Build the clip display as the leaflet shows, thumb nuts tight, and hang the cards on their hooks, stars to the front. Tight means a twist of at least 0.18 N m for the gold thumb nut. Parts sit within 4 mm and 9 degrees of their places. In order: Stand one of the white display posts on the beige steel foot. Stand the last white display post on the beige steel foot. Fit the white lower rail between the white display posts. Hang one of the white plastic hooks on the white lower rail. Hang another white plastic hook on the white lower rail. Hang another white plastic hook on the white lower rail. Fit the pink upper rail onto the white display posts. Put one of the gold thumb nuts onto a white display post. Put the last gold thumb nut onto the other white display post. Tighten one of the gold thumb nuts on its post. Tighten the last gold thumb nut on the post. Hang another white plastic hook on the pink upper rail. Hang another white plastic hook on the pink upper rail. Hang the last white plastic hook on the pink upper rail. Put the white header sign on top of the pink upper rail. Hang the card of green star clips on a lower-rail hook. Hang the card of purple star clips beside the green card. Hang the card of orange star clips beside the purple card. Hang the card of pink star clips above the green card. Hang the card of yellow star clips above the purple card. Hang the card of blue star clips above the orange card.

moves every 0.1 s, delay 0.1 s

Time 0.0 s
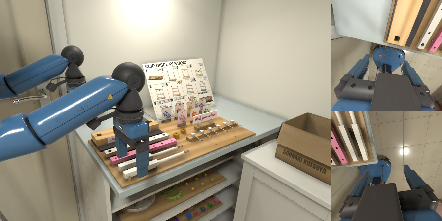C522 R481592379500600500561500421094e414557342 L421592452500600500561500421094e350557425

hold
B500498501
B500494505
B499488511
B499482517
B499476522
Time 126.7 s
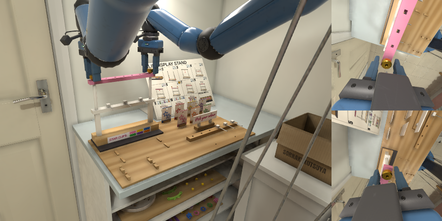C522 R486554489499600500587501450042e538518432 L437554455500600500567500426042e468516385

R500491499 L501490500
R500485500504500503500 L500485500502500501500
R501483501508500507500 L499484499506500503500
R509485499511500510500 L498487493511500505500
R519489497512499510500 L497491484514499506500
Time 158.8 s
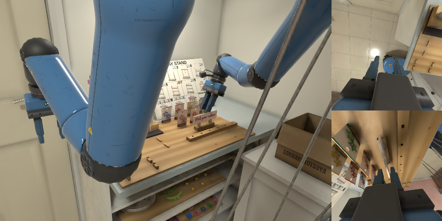C522 R549598495466591476557500418022e581540431 L424580391492599508582502557042e480555335

R500510500
R500515500
R500517500500500501478
R500514499
R501508499
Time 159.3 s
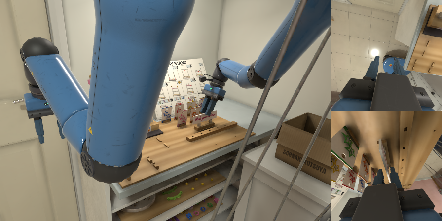C522 R548604496465591476557500418022e581540431 L424580392492599508582502557042e480555335

R501504500501500500500
hold
hold
hold
hold
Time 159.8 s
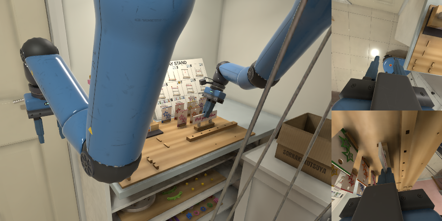C522 R549606495465591476557501418004e581540431 L424580391492599508582502557042e480555335

hold
hold
R500492500
R499482499
R494472496
R487466492
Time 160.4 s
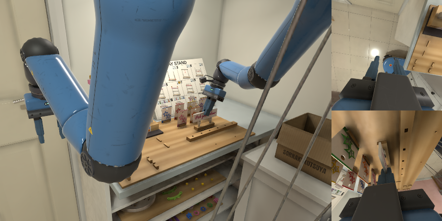C522 R549602495465591477557501418004e581540430 L424580392492599508582502557042e480555335

R478463486
R471463481
R468462480502501502500
R467463481506503503500
R466463481507504505500
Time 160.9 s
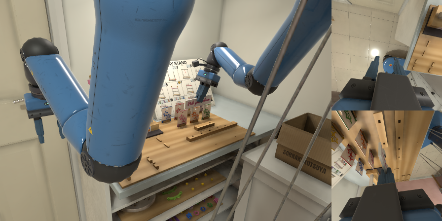C522 R537583488464591479556503417004e577544424 L424580392492599508582502557042e480555335

R466462481507505507500
R466462481507504508500
R466461481506503508500
R466461481504503508500
R466462481502503508500
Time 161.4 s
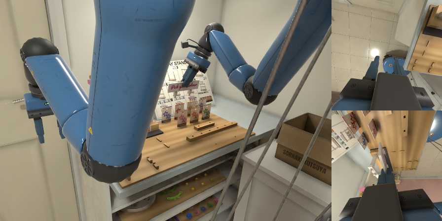C522 R519562477452588494548520415004e573549415 L424580392492599508582502557042e480555335

R466462481501502508500
R466462481500501508500
R464464482499500507500
R461468485498500505500
R456475491498499501500
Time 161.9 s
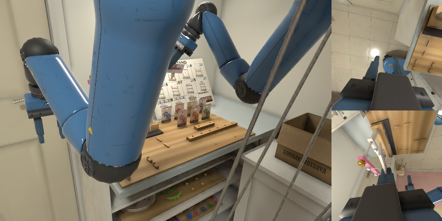C522 R500541466441580497542528413004e565547415 L424580392492599508582502557042e480555335

R452484498497497497500
R451493504495496493500
R453501509494495490500
R461507513494494487500
R469509514494494487500
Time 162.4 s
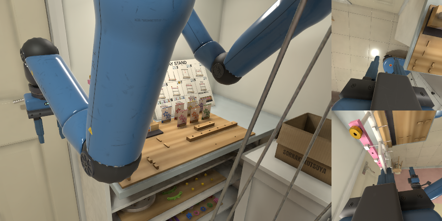C522 R474534465448585487549517414004e547533424 L424580392492599508582502557042e480555335

R476510513495495490500
R482509512496497493500
R488507510498499496500
R493505507
hold
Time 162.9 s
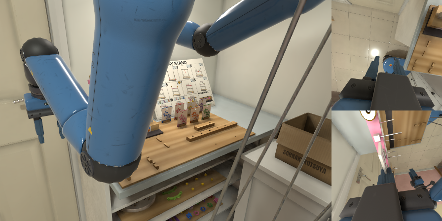C522 R461539471465591476557500418004e534515431 L424580392492599508582502557042e480555335

R500501501
hold
hold
R500501500
R500503500
R500505500499499500500
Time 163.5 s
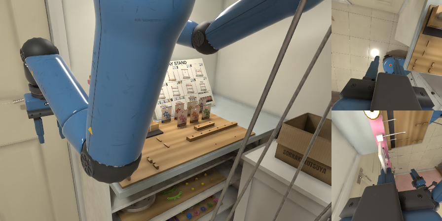C522 R460540472465591476557500418004e534514432 L424580392492599508582502557042e480555335

R500507500
R500508500500500500500
R501509500
hold
R500501500
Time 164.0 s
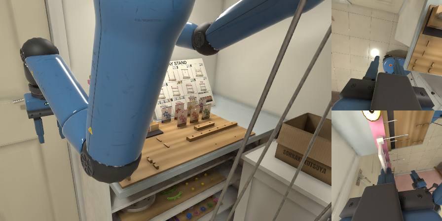C522 R460544472465591475557500418004e534515431 L424580392492599508582502557042e480555335

hold
hold
R500501500500500500518
hold
hold
hold
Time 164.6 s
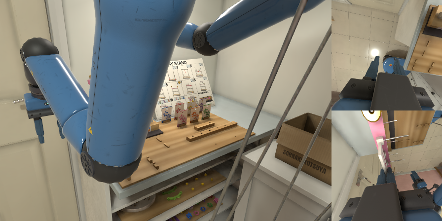C522 R460545472465591476557500418014e534515431 L424580392492599508582502557042e480555335

hold
hold
R500496499
R500490500
R500483500
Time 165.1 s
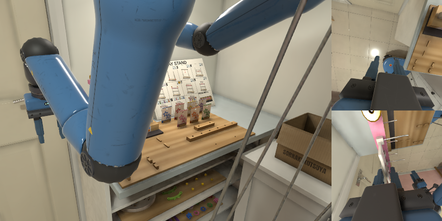C522 R460544471465591476557500418022e534515431 L424580392492599508582502557042e480555335

R501477499
R505479496501501501500
R513486491503502504500
R521493488504503507500
R525496488505504510500
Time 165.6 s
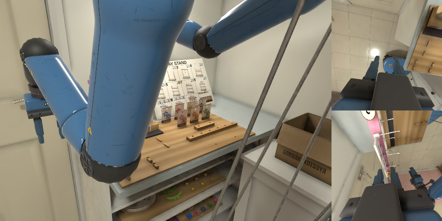C522 R464535469461590479555505417022e535517431 L424580392492599508582502557042e480555335

R527501493508502509540
R528508500512496504540
R528513507515492500540
R528517511515490497540
R528519513514490495538
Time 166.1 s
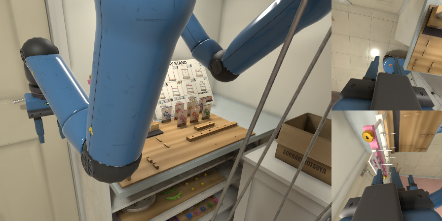C522 R479538469453588496558527423033e547533424 L424580392492599508582502557042e480555335

R529518513514490494500
R530518513513489493500
R530519513511488491500
R530520514510488490500
R530521514509488489500
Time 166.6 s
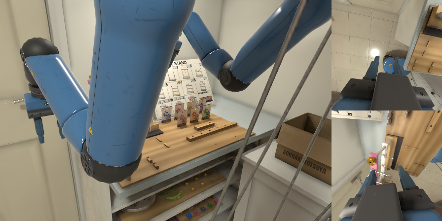C522 R495548477463593508576535446064e555540420 L424580392492599508582502557042e480555335

R530522514507487489500
R530522514504486489500
R531523516505486490500
R530523517509487493500
R529522518512487496500
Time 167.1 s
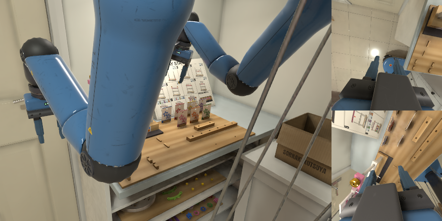C522 R511561486478597514593525471064e560542420 L424580392492599508582502557042e480555335

R529522517513487497500
R529522517513487498500
R529523518513487498500
R528522518513487497500
R528522518512487497500
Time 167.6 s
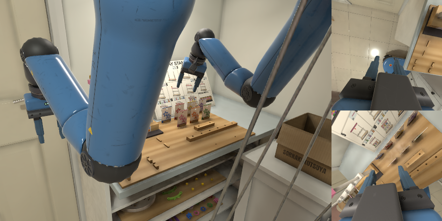C522 R527573496477592531597524501064e571549412 L424580391492599508582502557042e480555335

R528522518513487497500
R528522518513487497500
R527522517513487498500
R528522517513487498500
R528522517513487497500
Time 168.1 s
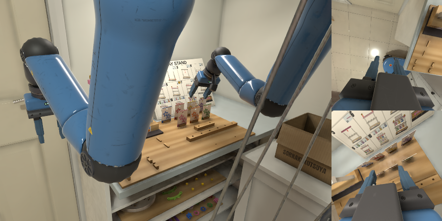C522 R541586507471584546594516531064e580553406 L424580392492599508582502557042e480555335

R527522517513487497500
R525521516512488498500
R523518514511489498500
R519514511509491498500
R512509507506494499500
